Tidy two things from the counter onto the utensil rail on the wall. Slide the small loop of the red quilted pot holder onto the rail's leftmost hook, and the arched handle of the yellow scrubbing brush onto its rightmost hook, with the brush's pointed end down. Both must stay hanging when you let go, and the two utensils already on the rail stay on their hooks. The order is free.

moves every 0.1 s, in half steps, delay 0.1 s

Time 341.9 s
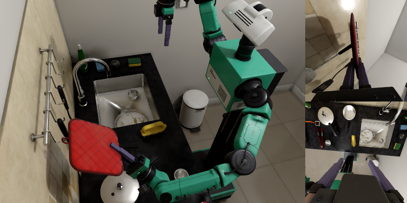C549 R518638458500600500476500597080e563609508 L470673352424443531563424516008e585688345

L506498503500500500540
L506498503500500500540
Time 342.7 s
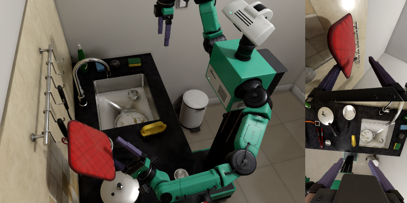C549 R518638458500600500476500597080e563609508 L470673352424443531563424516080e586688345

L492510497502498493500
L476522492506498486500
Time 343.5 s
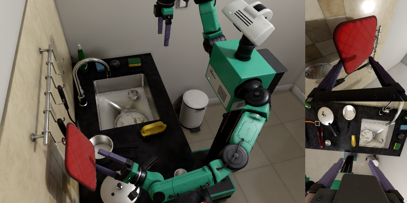C549 R518638458500600500476500597080e563609508 L455687346409465521538408510080e578684348

L515532505503496489500
L548526512
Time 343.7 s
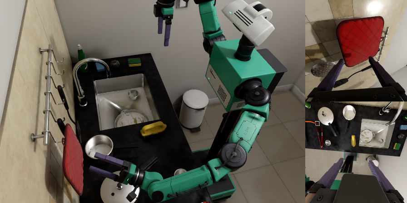C549 R518638458500600500476500597080e563609508 L456691346407469519533406509080e580684347

L568514516
L573506519
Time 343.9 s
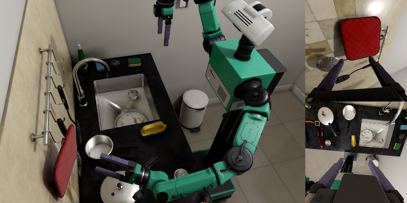C549 R518638458500600500476500597080e563609508 L463693347407469518532406509080e587685343

L560502517500502500500
L541498514
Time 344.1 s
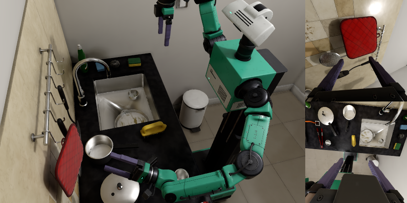C549 R518638457500600500476500597080e563609508 L470694349406470518532406509080e593685341

L518498510
L504498507
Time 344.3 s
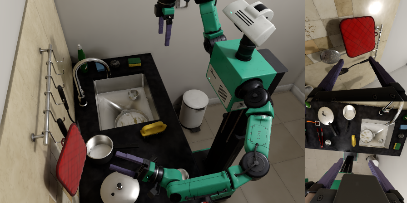C549 R518638458500600500476500597080e563609508 L472694349406470519532406509080e595685340

L501498504
hold
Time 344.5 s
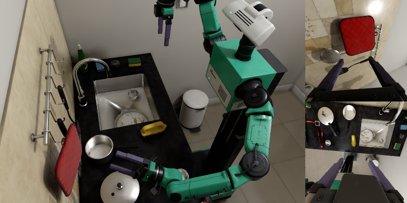C549 R518638458500600500476500597080e563609508 L472694350407470519532406509080e595685340

hold
hold
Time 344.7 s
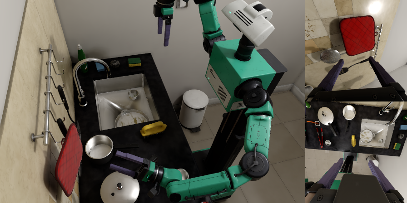C549 R518638458500600500476500597080e563609508 L472694349407470519532406509080e595685340

hold
L503496503
